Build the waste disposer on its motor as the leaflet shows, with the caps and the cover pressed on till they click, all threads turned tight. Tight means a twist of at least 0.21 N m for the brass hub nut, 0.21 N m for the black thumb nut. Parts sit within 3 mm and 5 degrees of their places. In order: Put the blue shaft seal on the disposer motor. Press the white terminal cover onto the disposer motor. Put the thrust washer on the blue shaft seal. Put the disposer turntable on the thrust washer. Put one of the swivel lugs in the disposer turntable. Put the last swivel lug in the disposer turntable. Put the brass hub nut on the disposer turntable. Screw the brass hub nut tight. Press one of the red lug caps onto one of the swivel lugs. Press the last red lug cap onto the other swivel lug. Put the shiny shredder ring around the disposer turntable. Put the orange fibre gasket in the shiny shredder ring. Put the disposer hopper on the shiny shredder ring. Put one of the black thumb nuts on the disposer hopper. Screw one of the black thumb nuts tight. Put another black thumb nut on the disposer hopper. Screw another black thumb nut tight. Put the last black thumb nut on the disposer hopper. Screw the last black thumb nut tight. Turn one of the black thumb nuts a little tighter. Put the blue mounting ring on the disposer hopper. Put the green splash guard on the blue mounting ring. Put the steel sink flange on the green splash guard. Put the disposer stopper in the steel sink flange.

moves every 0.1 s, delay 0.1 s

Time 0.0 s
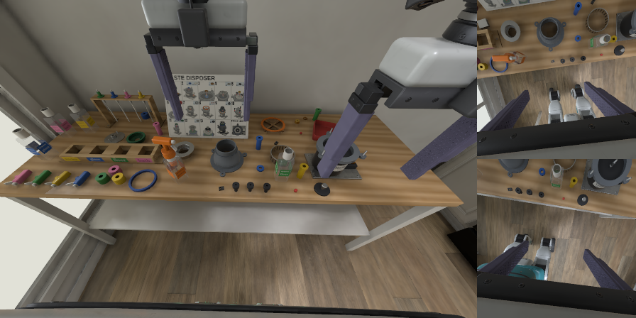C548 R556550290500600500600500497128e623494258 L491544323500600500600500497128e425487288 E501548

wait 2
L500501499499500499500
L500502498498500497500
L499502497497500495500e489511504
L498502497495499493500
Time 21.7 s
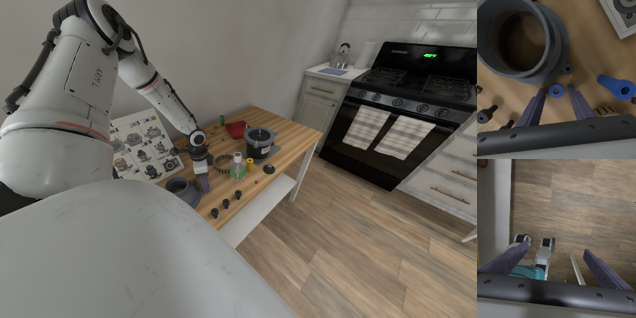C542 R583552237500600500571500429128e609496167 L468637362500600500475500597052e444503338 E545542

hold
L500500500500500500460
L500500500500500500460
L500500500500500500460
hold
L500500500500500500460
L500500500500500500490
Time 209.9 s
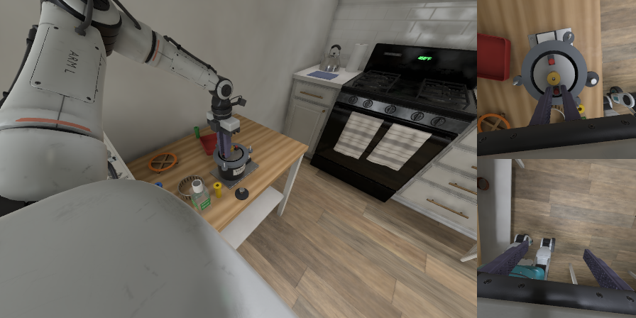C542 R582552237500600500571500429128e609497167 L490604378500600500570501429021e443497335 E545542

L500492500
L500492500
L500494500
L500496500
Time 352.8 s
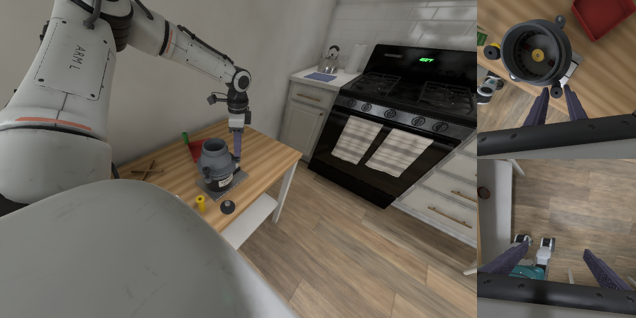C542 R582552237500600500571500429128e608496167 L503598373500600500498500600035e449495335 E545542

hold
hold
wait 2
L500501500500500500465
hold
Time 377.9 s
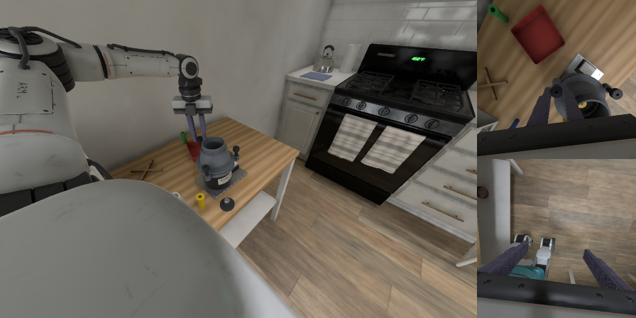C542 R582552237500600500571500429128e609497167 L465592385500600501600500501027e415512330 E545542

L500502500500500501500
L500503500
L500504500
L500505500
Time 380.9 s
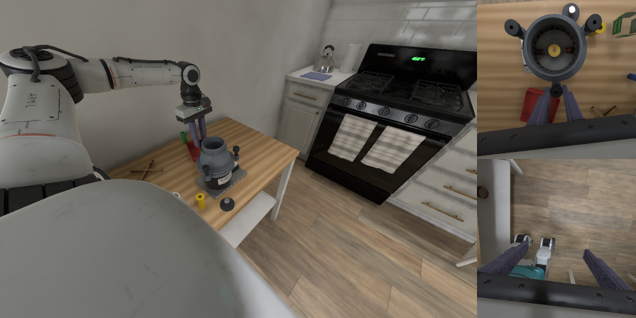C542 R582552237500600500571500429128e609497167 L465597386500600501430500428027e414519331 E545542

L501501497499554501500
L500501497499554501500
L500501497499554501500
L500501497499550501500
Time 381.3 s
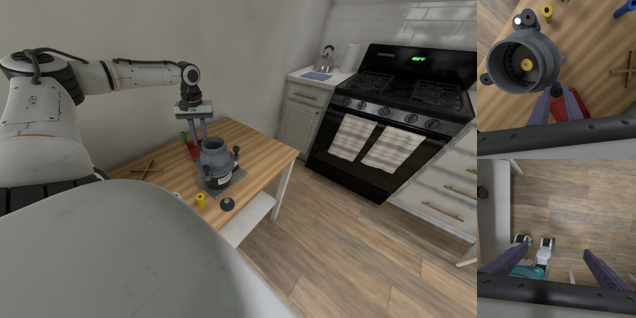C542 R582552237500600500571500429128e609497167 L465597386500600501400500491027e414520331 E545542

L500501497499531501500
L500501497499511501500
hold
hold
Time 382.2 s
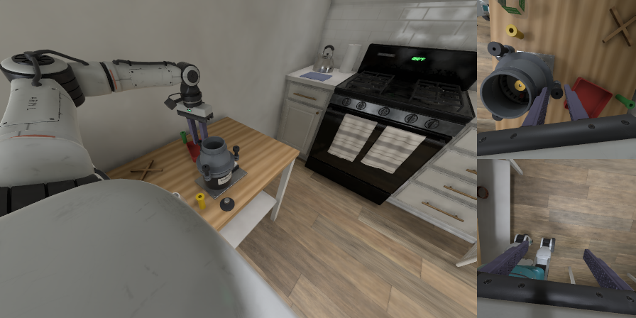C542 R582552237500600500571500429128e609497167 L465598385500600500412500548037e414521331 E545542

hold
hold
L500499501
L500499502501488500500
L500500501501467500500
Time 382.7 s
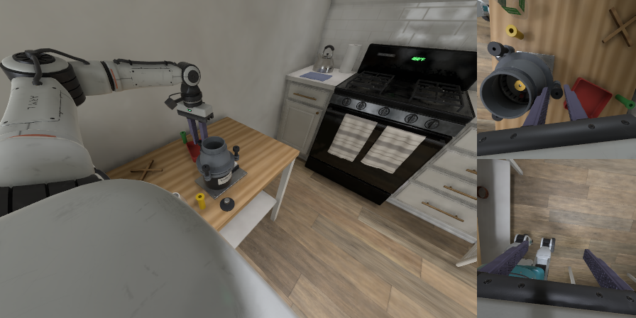C542 R582552237500600500571500429128e609497167 L465597386499600500412500548035e414520331 E545542

L500500500500453499500
L500500500500448499500
L500500500500447500500
L500500500500447500500
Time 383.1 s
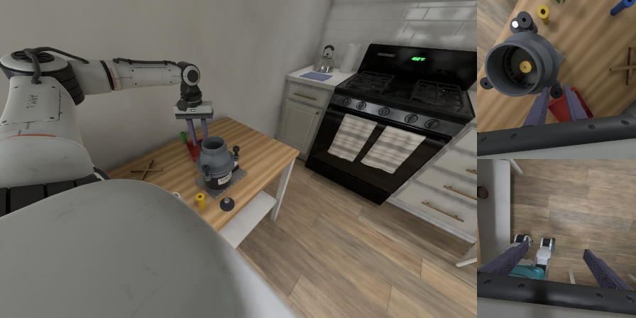C542 R582552237500600500571500429128e609497167 L465597386500600500401500486035e414520331 E545542

L500499501500447500500
L500500500500447500500
L500500500501448500500
L500500500501448500500
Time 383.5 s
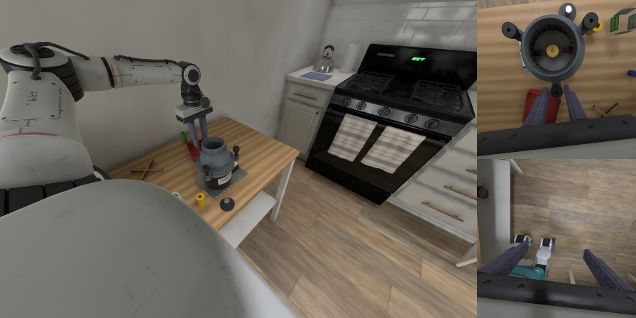C542 R582552237500600500571500429128e609497167 L465597386499600500442500419035e415518331 E545542

L500500500500447499500
L500500500500447499500
L500500500500447500500
L500500500500447500500
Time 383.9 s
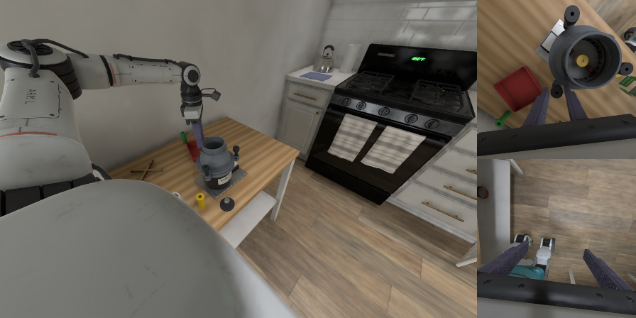C542 R582552237500600500571500429128e609497167 L465597386500600501518501402035e415516331 E545542

L500500500500447499500
L500500500500448499500
L500500499500448500500
L500500500500447500500
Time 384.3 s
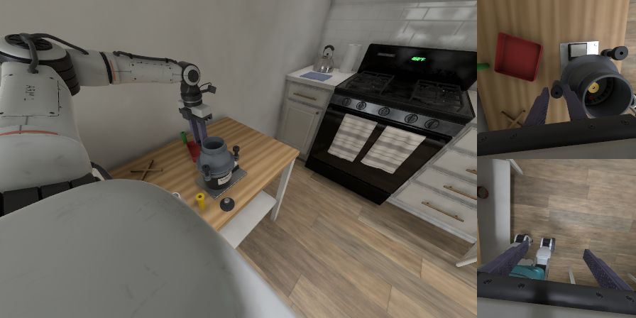C542 R582552237500600500571500429128e609497167 L465597386500600500584500445035e416514331 E545542

L501500500501447499500
L500500500500447499500
L500500500500448500500
L500500500500448500500
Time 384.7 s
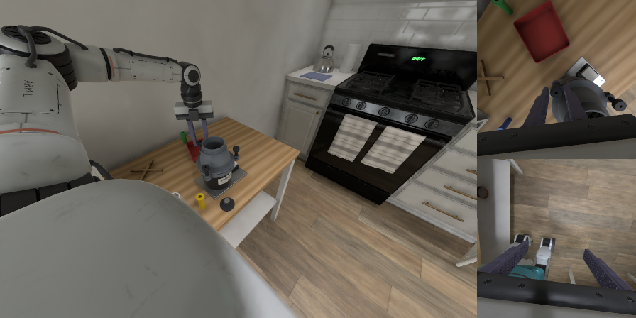C542 R582552237500600500571500429128e609497167 L465597386500600501597500523035e417512331 E545542

L500500500500447499500
L499500500500447499500
L500500500500447500500
L500500500500447500500
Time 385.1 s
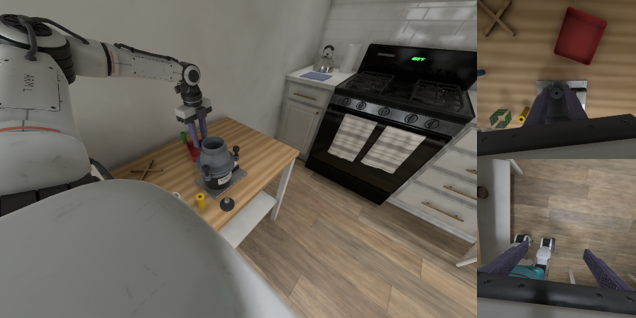C542 R582552237500600500571500429128e609497167 L465597386500600500551500586035e419508331 E545542

L500500500501448500500
L500500500501448499500
L500500500500459499500
L501500500500481500500
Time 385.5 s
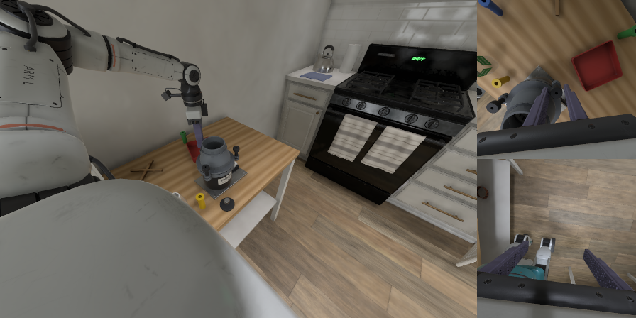C542 R582552237500600500571500429128e609497167 L465597386499600501483499599035e421504330 E545542

L500500500
L500500500500500500500
hold
L500500500500500500465
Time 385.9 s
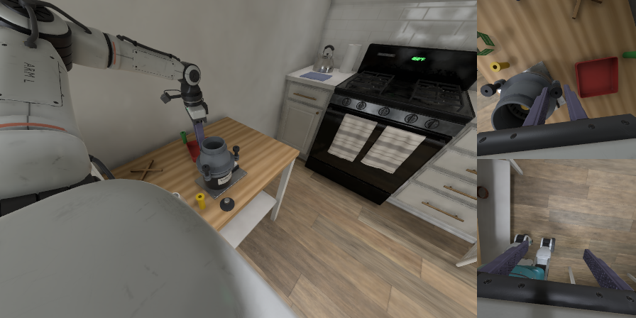C542 R582552237500600500571500429128e609497167 L465597386499600500457499590035e422503330 E545542

hold
hold
hold
L500500500500512500500
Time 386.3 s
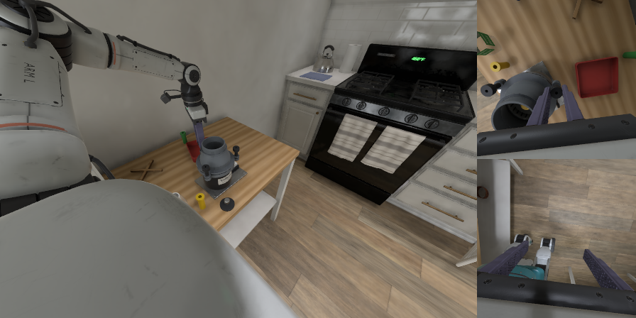C542 R582552237500600500571500429128e609497167 L465597386499600500457499590026e422503330 E545542

L500500500500533500500e496505500
L500500500500548500500
L500500500500552500500
L500500500500552501500
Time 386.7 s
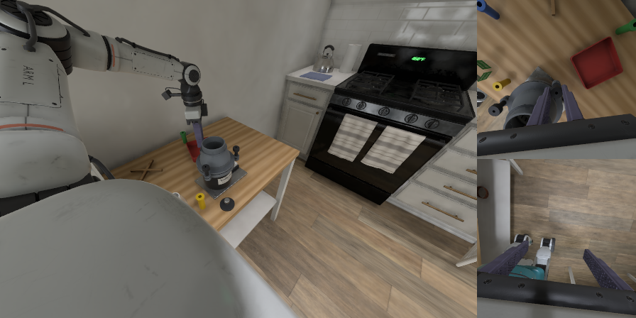C542 R582552237500600500571500429128e609497167 L465597386500600501499499600026e420505330 E545542

L500500500500552501500
L500500500499552501500
L500500500499552501500
L500500500500552500500
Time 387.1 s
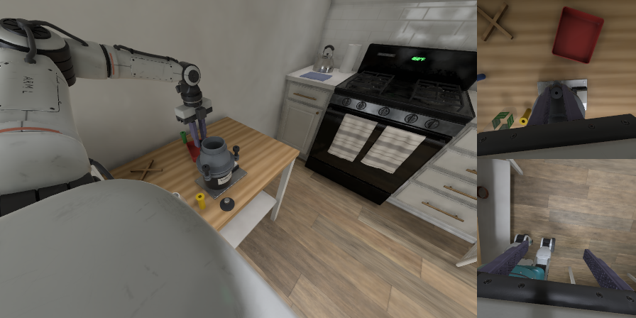C542 R582552237500600500571500429128e609497167 L465597386499600501571500571026e418510331 E545542

L500500500500552500500
L500500500500552501500
L500500500500552501500
L500499500500552501500
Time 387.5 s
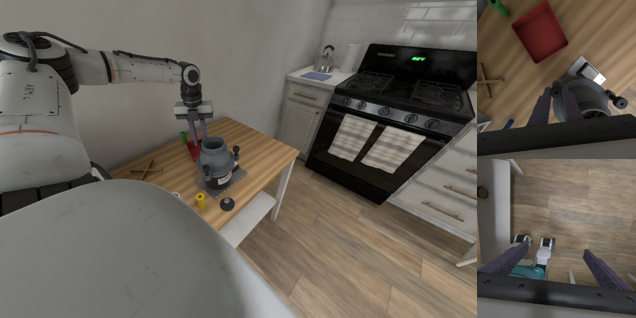C542 R582552237500600500571500429128e609497167 L465597386500600501600500499026e416514331 E545542

L500499500500552501500
L500499500500552501500
L500499500500552501500
L500499500500552501500
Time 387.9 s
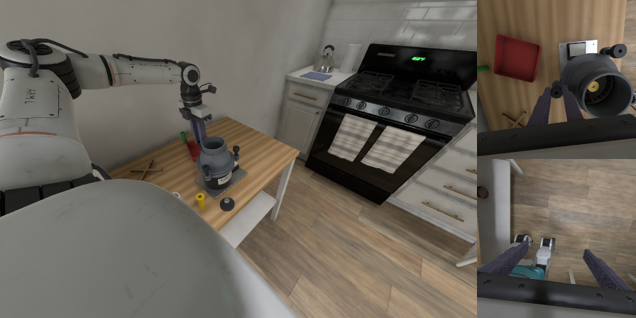C542 R582552237500600500571500429128e609497167 L465597386500600500569500428026e415517331 E545542

L500499500500552501500
L500499500501552501500
L500499500501552501500
L500499500500552500500
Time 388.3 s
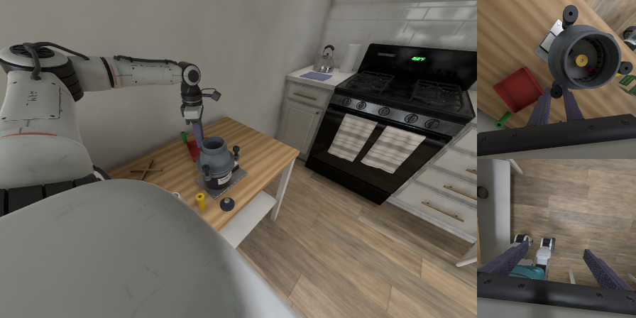C542 R582552237500600500571500429128e609497167 L465597386500600500497500400026e415518331 E545542

L500499500500552500500
L500499500500552500500
L500499500500552501500
L500499500500552501500
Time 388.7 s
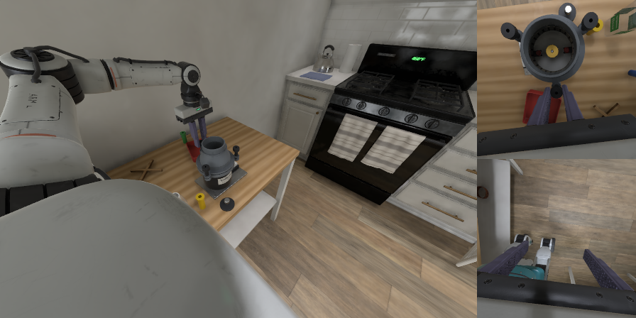C542 R582552237500600500571500429128e609497167 L465597386500600500426500432026e414519331 E545542

L500499500500552501500
L500499500500552501500
L500499500500553501500
L500499500500541501500
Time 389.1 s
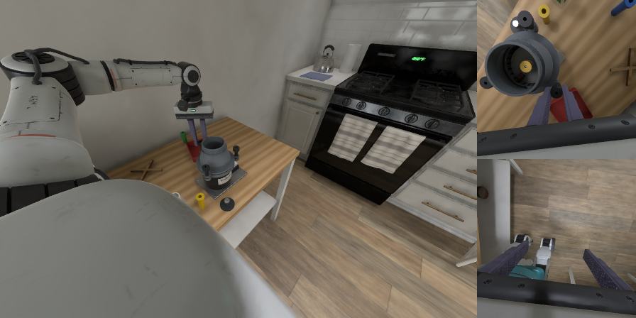C542 R582552237500600500571500429128e609497167 L465597386500600501400500505026e414520331 E545542

L500499500500519501500
hold
hold
L500499500500500500510
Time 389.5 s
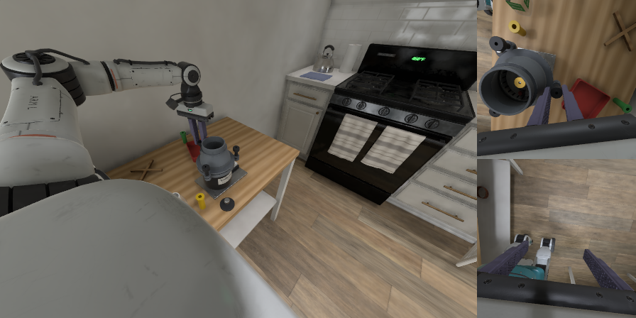C542 R582552237500600500571500429128e609497167 L465598386500600500409500542026e414520331 E545542

L500499500500500500509
hold
hold
hold
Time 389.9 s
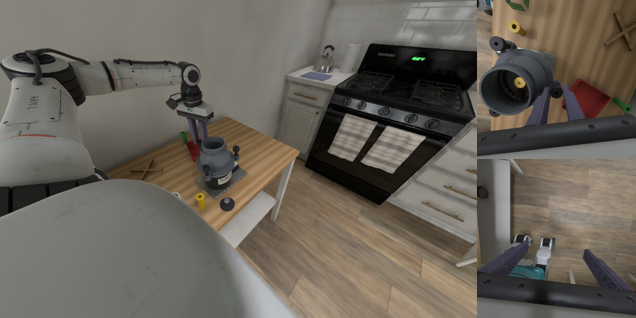C542 R582552237500600500571500429128e609497167 L465597386500600500409500542035e414520331 E545542

hold
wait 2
L500501500500496500500
L500501500500478500500
L500501500500458500500
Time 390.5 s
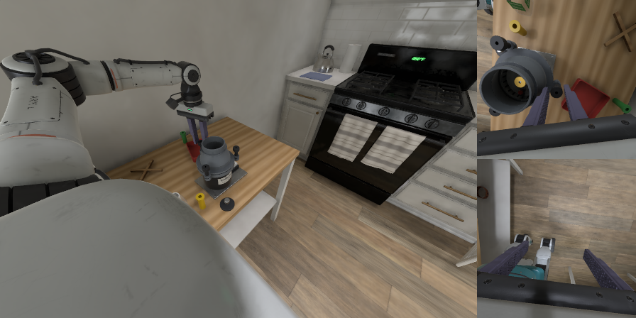C542 R582552237500600500571500429128e609497167 L465597386500600500408500539035e414520331 E545542

L500500500501450500500
L500499500501448500500
L500500500500448499500
L500500501500448499500
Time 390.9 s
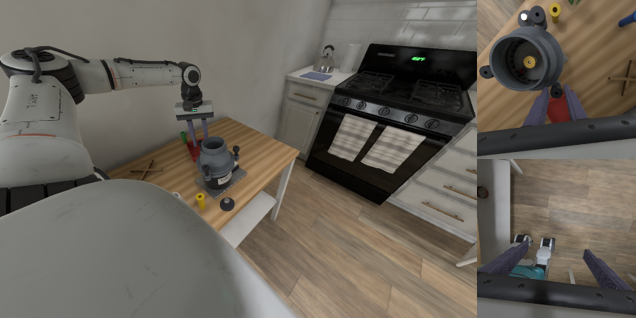C542 R582552237500600500571500429128e609497167 L465597386499600501405499470035e414519331 E545542

L500500500500448500500
L500500500500448500500
L500500500500448499500
L500500500500448499500
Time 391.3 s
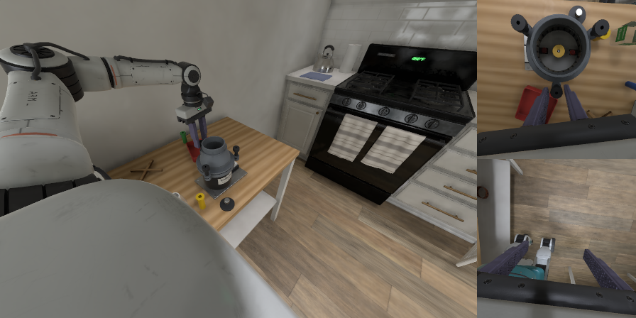C542 R582552237500600500571500429128e609497167 L465598386499600500455500411035e415518331 E545542

L500500500500448500500
L500500500500448500500
L500500499500448500500
L500500500500448500500
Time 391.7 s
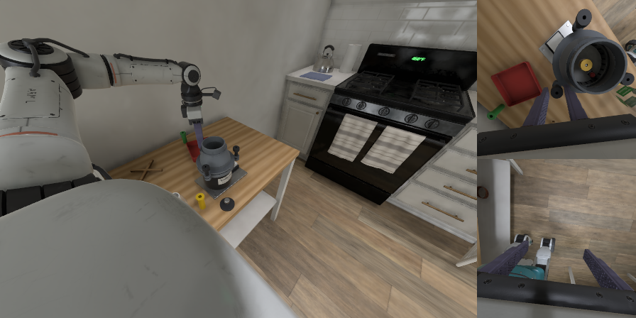C542 R582552237500600500571500429128e609497167 L465598386500600500532501405035e415516331 E545542

L500500500500448500500
L500500500500448499500
L500500500501448499500
L499500500500448500500
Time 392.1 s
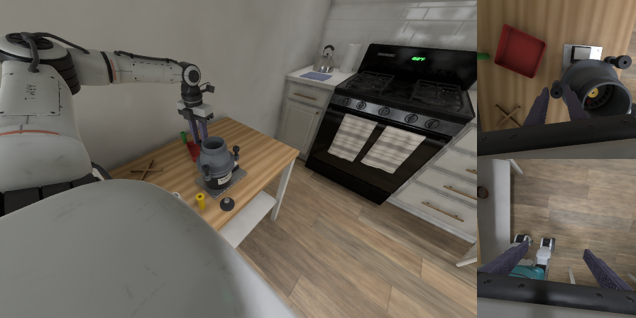C542 R582552237500600500571500429128e609497167 L465597386500600500590500457035e416514331 E545542

L500500500500448500500
L500500500500447500500
L500499500500448499500
L500500500501448499500
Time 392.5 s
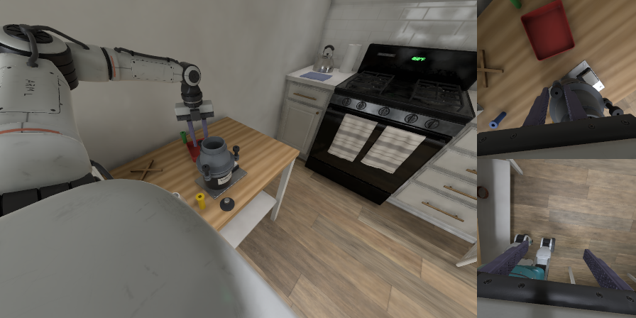C542 R582552237500600500571500429128e609497167 L465598386499600500594501535035e418511331 E545542

L500500500501448500500
L500500500500448500500
L501500500500448499500
L500500500500448499500
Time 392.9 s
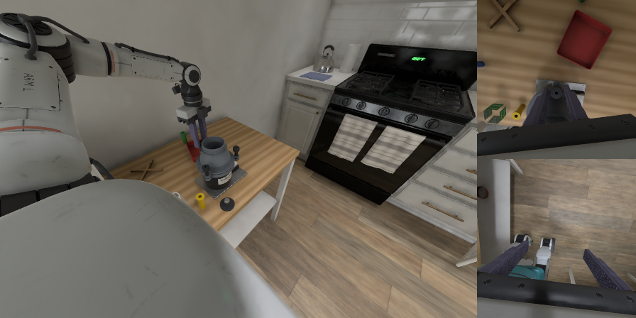C542 R582552237500600500571500429128e609497167 L465597386499600501540500592035e419508331 E545542

L500500500500448499500
L500500500500451500500
L500500500501470500500
L500500500501490500500
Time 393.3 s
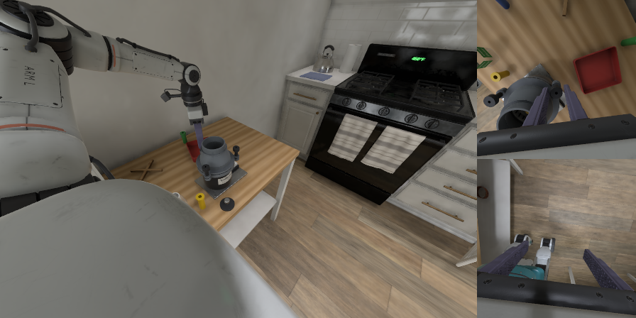C542 R582552237500600500571500429128e609496167 L465598386499600500464500593035e422504330 E545542

hold
hold
L500500500500501500465
hold
hold
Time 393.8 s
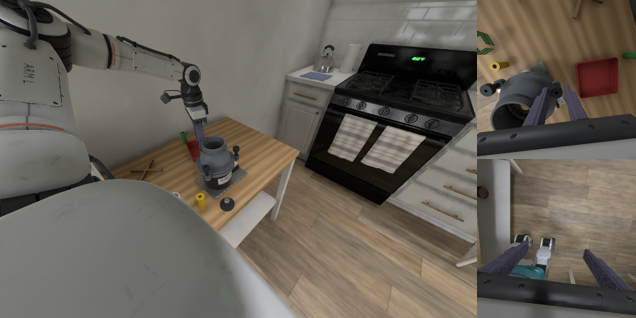C542 R582552237500600500571500429128e609497167 L465598386499600501456499590035e422503330 E545542

hold
hold
hold
L500500500500503500500
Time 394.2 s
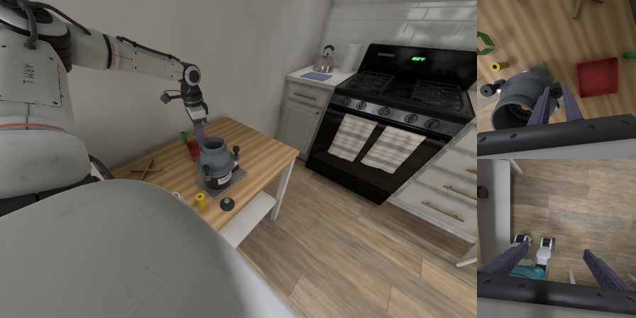C542 R582552237500600500571500429128e609497167 L465598386499600501457499590025e422503330 E545542

L500500500500522500500
L500500500500542500500e495507501
L500500500499550500500
L500500500499552501500
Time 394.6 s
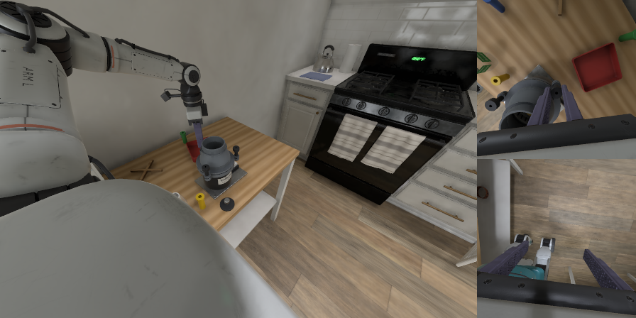C542 R582552237500600500571500429128e609497167 L465598386500600501488499599025e420505330 E545542

L500500500500552501500
L500500500500552501500
L500500500500553501500
L500500500500553501500
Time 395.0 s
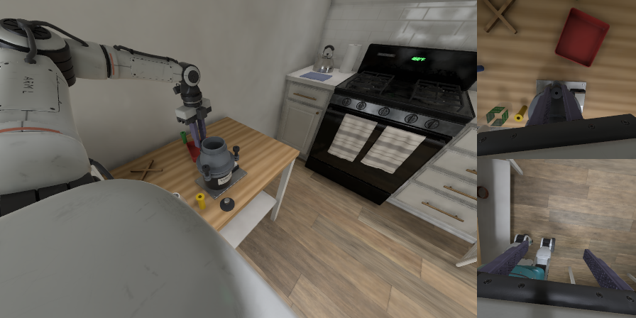C542 R582552237500600500571500429128e609497167 L465598386500600501563499578025e417510331 E545542

L500500500500552501500
L500500500500552501500
L500500500500552502500
L500499500500552502500
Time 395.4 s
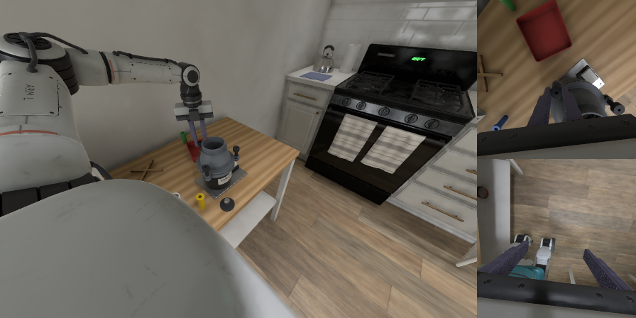C542 R582552237500600500571500429128e609497167 L465598386501600500600499509025e416514331 E545542

L500499500500552501500
L500499500500553501500
L500499500500553501500
L500499500501552501500
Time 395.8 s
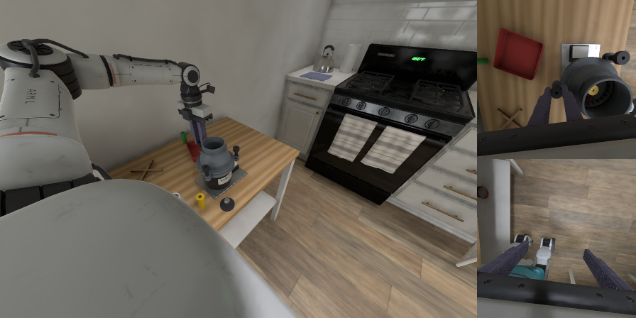C542 R582552237500600500571500429128e609497167 L465598386500600500582500443025e415517331 E545542

L500499500501552501500
L500499500501552502500
L500499500501552501500
L500499500501553501500
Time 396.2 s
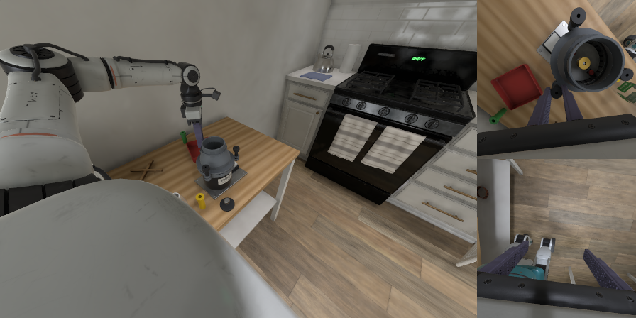C542 R582552237500600500571500429128e609497167 L465598386500600500506500400025e415518331 E545542

L500499500501553501500
L500499500501552501500
L500499500501552501500
L500499500501552501500
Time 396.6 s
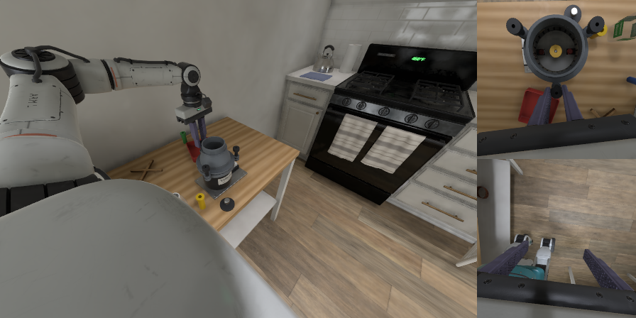C542 R582552237500600500571500429128e609497167 L465598386500600500433500426025e414519331 E545542

L500499500501552501500
L500499500500553501500
L500499500500553501500
L500499500500548501500
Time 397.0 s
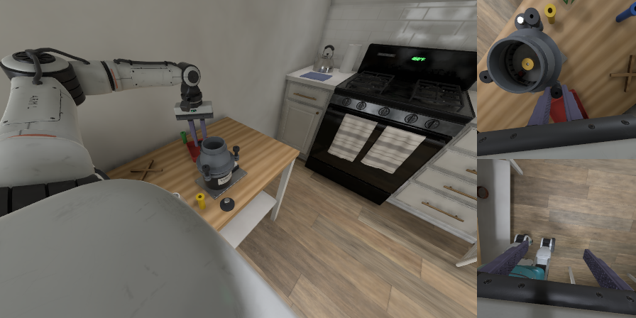C542 R582552237500600500571500429128e609497167 L465598386500600500400500497025e414520331 E545542

L500499500500530501500
hold
hold
hold
